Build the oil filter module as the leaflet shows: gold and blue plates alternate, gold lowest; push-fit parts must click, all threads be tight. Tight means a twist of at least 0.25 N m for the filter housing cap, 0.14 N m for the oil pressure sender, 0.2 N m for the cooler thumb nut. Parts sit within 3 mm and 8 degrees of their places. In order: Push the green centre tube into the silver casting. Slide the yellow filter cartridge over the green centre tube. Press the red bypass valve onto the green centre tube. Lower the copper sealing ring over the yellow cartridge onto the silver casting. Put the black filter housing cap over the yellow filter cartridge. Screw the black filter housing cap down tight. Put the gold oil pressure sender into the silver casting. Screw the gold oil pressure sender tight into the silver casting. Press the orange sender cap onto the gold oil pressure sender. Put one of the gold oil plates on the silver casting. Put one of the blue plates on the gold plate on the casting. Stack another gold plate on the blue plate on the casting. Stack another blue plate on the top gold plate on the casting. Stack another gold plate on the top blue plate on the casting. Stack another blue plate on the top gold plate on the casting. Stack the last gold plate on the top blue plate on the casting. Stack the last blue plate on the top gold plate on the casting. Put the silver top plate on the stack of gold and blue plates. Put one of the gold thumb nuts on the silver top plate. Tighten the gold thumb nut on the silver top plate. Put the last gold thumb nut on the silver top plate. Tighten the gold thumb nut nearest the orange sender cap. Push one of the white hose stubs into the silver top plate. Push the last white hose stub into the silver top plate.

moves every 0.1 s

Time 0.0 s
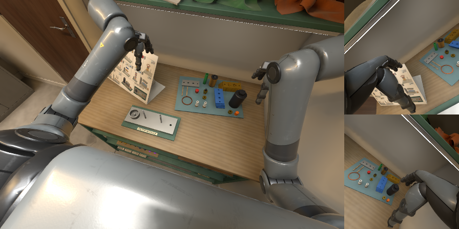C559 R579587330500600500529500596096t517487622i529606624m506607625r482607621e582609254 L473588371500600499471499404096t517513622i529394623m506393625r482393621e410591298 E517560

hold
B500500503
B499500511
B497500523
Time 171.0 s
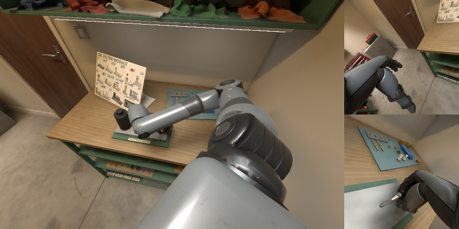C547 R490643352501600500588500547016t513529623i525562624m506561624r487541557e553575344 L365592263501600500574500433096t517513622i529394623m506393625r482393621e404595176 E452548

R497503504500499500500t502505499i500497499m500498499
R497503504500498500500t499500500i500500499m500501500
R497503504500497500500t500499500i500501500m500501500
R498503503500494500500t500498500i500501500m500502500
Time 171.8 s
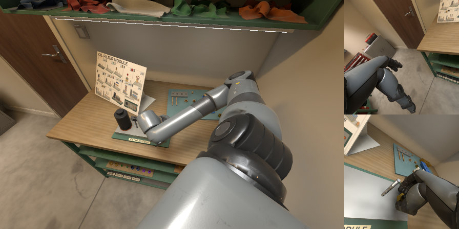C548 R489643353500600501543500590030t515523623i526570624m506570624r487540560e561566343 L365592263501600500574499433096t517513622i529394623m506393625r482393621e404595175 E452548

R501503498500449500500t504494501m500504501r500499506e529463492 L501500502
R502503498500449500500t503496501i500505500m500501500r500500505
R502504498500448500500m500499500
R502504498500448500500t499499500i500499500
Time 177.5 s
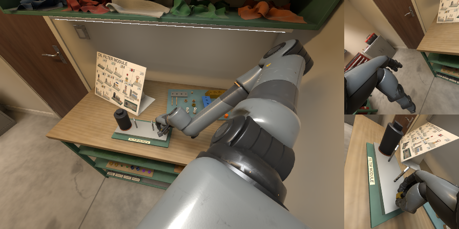C548 R490643352500600500449500586016t517531622i525563623m506564623r487540559e576543336 L365592263501600500574500433096t517513622i529394623m506393625r482393621e404595176 E452548

R498503503500552500500
R499503504500552499500
R499503504500552499500t506534484i499486495m500483492r500501499e469542514
R499503504501552499500t506533485m500484493
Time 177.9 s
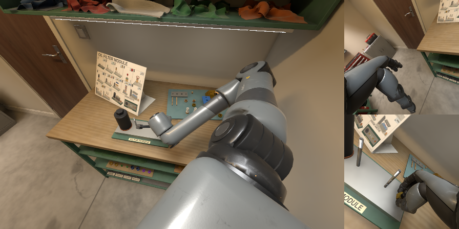C548 R489643352499600500523500597016t516531622i525562623m506563623r487541558e566560342 L365592263501600500574500433096t517513622i529394623m506393625r482393621e404595176 E452548

R499503504501552499500
R499503504500551499500t506532486i499487496r500501499
R500503504500548499500e476524502
R500503503500531499500e485514501
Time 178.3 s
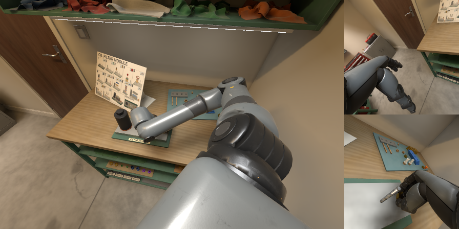C548 R490643352500600500583500556016t516531622i525562624m506564623r486543557e555573344 L365592263501600500574500433096t517513622i529394623m506393625r482393621e404595176 E452548

R500503503t505529488i499489496m500486494
L500500502
Rt506528488
Rt504522492i499492497m500489495
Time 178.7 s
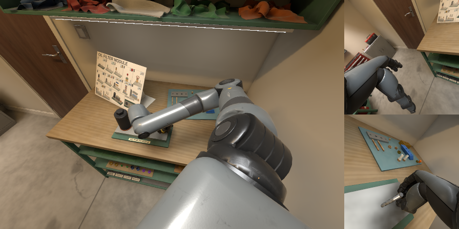C548 R489643352500600500588500548016t516531622i525562624m506564623r486543556e553574344 L365592263501600500574500433096t517513622i529394623m506393625r482393621e404595176 E452548

R500503503500499500500t501508498i500497499m500496499
R500503503500498500500t500499500i500501500m500501500 L500500501
R500503502500497500500t500499500i500501500m500501500
R500503501500494500500t501498500i500502500m500501500
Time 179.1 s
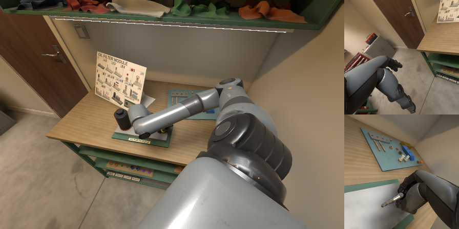C548 R489643353500600500587500550019t515529622i525563624m506566624r486543556e554573344 L365592263501600500574499433096t517513622i529394623m506393625r482393621e404595176 E452548

R500503501500477500500t501498500i500503500m500502500
R500503500500459499500t501493500i501507500m500506500r500499502
R501503498500451499500t501492501i501509501m500508500r500499505
R502503497500449500500t500492502i501509502m500507501r500498506
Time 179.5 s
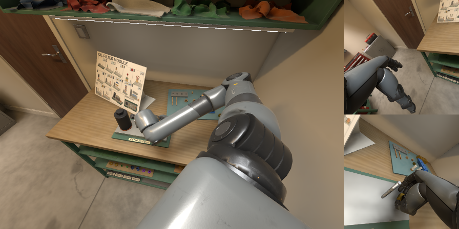C548 R489643353500600501552499586028t518525622i526569624m506571624r487542559e561566343 L365592263501600500574499433096t517513622i529394623m506393625r482393621e404595175 E452548

R502503497500448500500t499493502i501507501m500503501r500498506e530461492
R501503497500448500500m500499501r500499505
R501504498500448500500t498495501
R503504498500448500500i500497500m500498500r500500502
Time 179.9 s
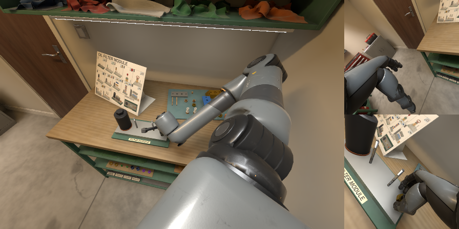C548 R489642352500600501477499597037t519521624i526576625m506573625r487540565e573549339 L365592263501600500574499433096t517513622i529394623m506393625r482393621e404595176 E452548

R504504498500448500500i500496500
R505504499500452500500t497497501
R506504500500469500500t497498500i500498500 L500500502
Rt496498500
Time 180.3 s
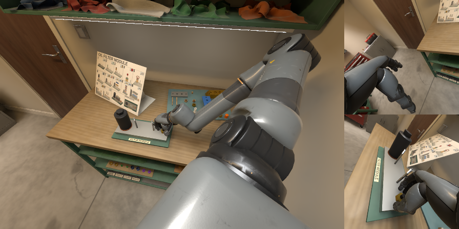C548 R490642351500600501424499564035t518521624i526572625m506572625r487540566e577537334 L365592263501600500574499433096t517513622i529394623m506393625r482393621e404595176 E452548

hold
hold
R501505501500501500500t498501500i500498500m500497500
R501505501500502500500t499508500i499492500m500491500 L501500501
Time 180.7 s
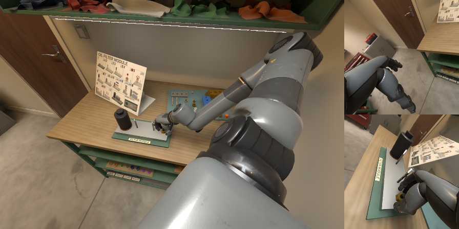C548 R490642351500600500423500564034t517521624i526571625m506571625r487540566e578537333 L365592263501600500574499433096t517513622i529394623m506393625r482393621e404595176 E452548

R501505501500503500500t500504500i500497500m500497500 L501500500
R500505502500507501500t501513498i500495499m500495498r500500499
R499505502500524501500t503527492i499489497m500489495r500500497
R498505502501542500500t505540483i499482494m500482492
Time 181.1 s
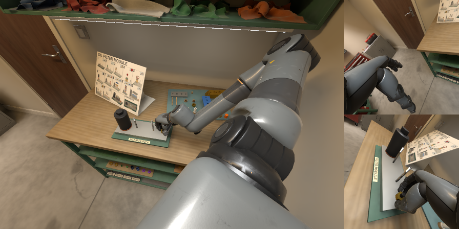C548 R490643352500600499435500576019t516529623i525565624m506564623r487540565e577539334 L365592263501600500574499433096t517513622i529394623m506393625r482393621e404595176 E452548

R498504502501550500500t506536483i499483494r500500497
R498504502501551500500t508537483i499482493m500484493r500500497e478544517
R498504503500552499500r500500497e472543517 L498501502
R498504504500552499500r500500497
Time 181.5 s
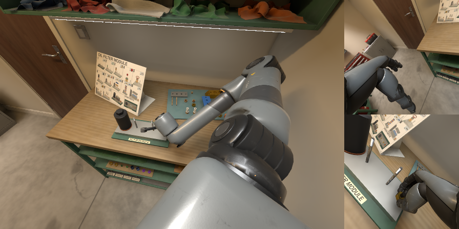C548 R490643352500600500504500600015t513531622i525563624m506562623r487540561e569555341 L365592263501600500574500433096t517513622i529394623m506393625r482393621e404595176 E452548

R499504504500552499500t510535484r500500497
R499504504500552500500t508533485i499485495m500485494
R499504504501552500500t508532486i499486495m500486494r500501498e471531504
R499504504501548499500t508530487m500487494
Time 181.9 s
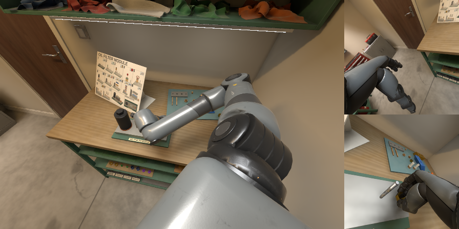C548 R490643352500600500573500569015t511531622i525562624m506563623r487540558e557570344 L365592263501600500574500433096t517513622i529394623m506393625r482393621e404595176 E452548

R499503504500530499500t509529488i499487495r500501499
R500503503500512500500t510528489i499488496m500487494r500501499 L500501503
Rt510527490r500501499
Rm500488495r500501499
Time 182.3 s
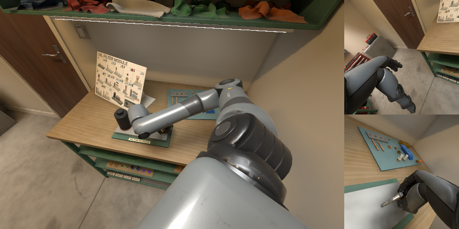C548 R490643352500600500588499547015t511531622i525562624m506563623r487542557e553574344 L365592264501600500574499433096t517513622i529394623m506393625r482393621e404595176 E452548

R500503503500500500500t507520493i499491497m500491496
R500503503500499500500t502507498i500497499m500497499
R500503503500498500500t500499500i500501500m500501500r500499501
R500503503500497500500t500499500
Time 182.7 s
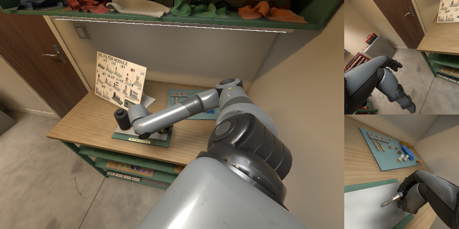C548 R490643352500600500587500549018t511529622i525563624m506564624r486542556e554574344 L365592263501600500574499433096t517513622i529394623m506393625r482393621e404595176 E452548

R499503502500493500500t500499500i500502500m500502500 L500500500
R499504501500477500500t501499500i500503500m500502500
R500504500500459500500t502494500i501507500m500506500r500500501
R501504499500450500500t504492501i501509501m500507500r500499505
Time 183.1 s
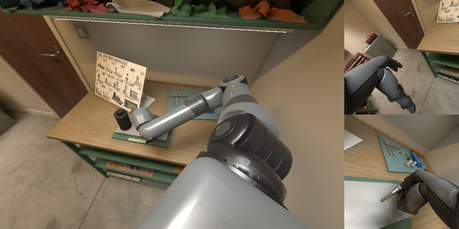C548 R489643353500600501566500575024t512527622i525567624m506567624r487541557e558569343 L365592263501600500574499433096t517513622i529394623m506393625r482393621e404595176 E452548

R501504498500449500500t505492502i501509501m500507501r500499505e528467495
R502504497500449500500t505493502i501508501r500499506
R502504497500448500500m500501501r500500505
R502504497500448499500t499499501i500501500r500500504
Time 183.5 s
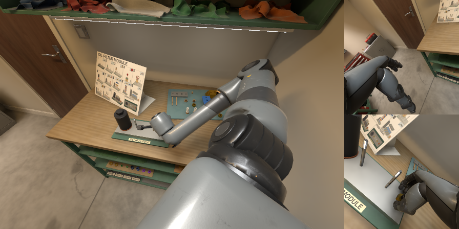C548 R489643352499600501497499600036t520523623i526577625m506574624r487540564e570554340 L365592263501600500574499433096t517513622i529394623m506393625r482393621e404595175 E452548

R502504498500448499500t497506500i500496500m500497500r500500501 L500500501
R503505498500448500500t498513497i499491499m500494498r500500498
R505505500500452500500t499518495i499489498m500491497r500500497
R506504502500470500500t496493501i500499501m500501501r500500502 L501500503
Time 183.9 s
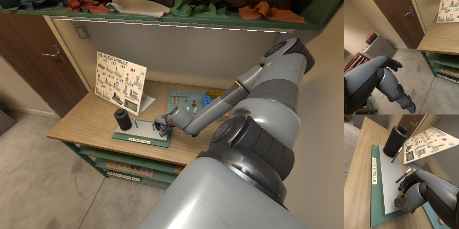C548 R489643351500600500435500576023t521530622i526570624m506569623r487540565e577539334 L365592263501600500574499433096t517513622i529394623m506393625r482393621e404595176 E452548

R504503504500489500500t495489502i500503501m500504502r500500503 L500500503
Rt494486502
Rt495489501i500504501
R502504500500500500500t497495501i500498500m500497500
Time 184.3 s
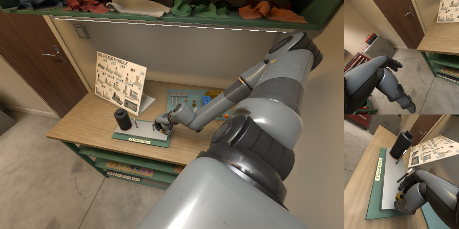C548 R490643351500600500423500563031t518524623i526571625m506571625r487540567e578537333 L365592263501600500574499433096t517513622i529394623m506393625r482393621e404595176 E452548

R502505500500501500500t499498501i499491500m500491500
R501505500500502500500t501507499i500495499m500496499r500500499 L501500500
R500505500500503500500t502524494i499489497m500490496r500500497
R500505501500507500500t504539485i499483494m500485493
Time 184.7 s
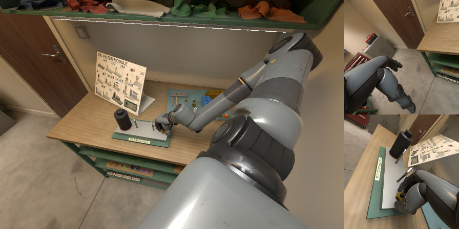C548 R490643351500600500424500565020t517528623i525565624m506564624r487540566e577537333 L365592263501600500574499433096t517513622i529394623m506393625r482393621e404595176 E452548

R498504502500524500500t505538483i499482493m500483492r500500497
R498504503500542500500i499482493m500483492r500500497
R499504503501550500500t507536483r500500497e485535516
R499504504501552500500i499484494m500482492r500500497e478541517
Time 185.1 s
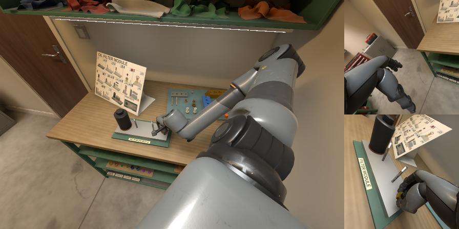C548 R490643352499600500466500594016t514531622i525562623m506564623r487540562e574546338 L365592263501600500574500433096t517513622i529394623m506393625r482393621e404595176 E452548

R499504504500552499500t508536483r500500497
R500504504500552499500
R500504504501552499500t509534485i499486495m500484493r500501498
R501504504501552499500t509533485r500501498
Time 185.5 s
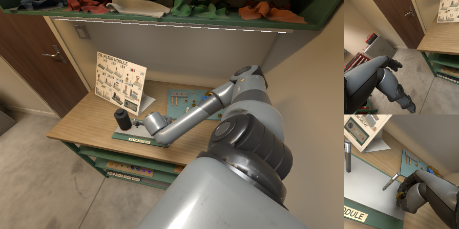C548 R489643352499600500541500591016t514531622i525562623m506564623r487541559e563563343 L365592263501600500574500433096t517513622i529394623m506393625r482393621e404595176 E452548

R501504504500552499500t509532486i499487495m500485493e471531504
R501504504500549499500t508529488i499489496m500487494r500501499e475525502 L500500503
R501504503500531498500
Rm500486494r500501499
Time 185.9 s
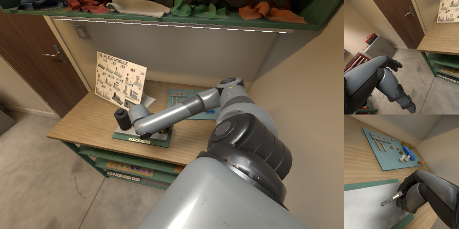C548 R490643352500600500587500549016t515531622i525562623m506564623r487542557e554573344 L365592263501600500574499433096t517513622i529394623m506393625r482393621e404595176 E452548

R501504502501503499500i499488496
hold
hold
R501504503500499499500t506523492i499491497m500489496
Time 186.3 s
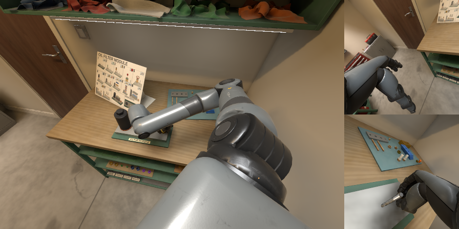C548 R489643352500600501588500547016t515531622i525562624m506564623r486543556e553574344 L365592264501600500574499433096t517513622i529394623m506393625r482393621e404595176 E452548

R500504502500497499500t502508498i500497499m500496499 L500500501
R500504502500497500500t500499500i500501500m500501500
R501504502500494500500i500501500m500501500
R501504502500477499500t500498500i500502500m500502500
